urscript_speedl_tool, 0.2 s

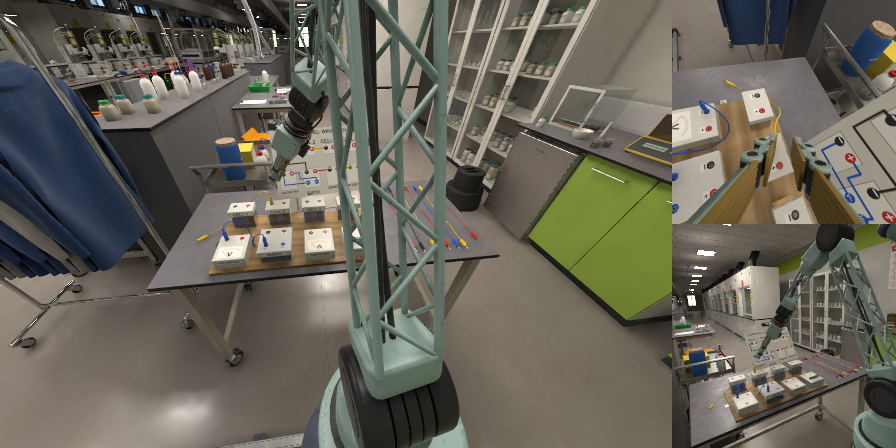R -236 410 793, -47 84 26, 34 -10 94, 26. Base. Camera 645, 0 63 78, 100 0 0

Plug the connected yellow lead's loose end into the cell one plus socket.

speedl(in_tool([0.059, -0.037, 0.011, -0.20, -0.29, 0.32]), a=5)
rq_move(218)
set_base([0.000, 0.000, 0.00])
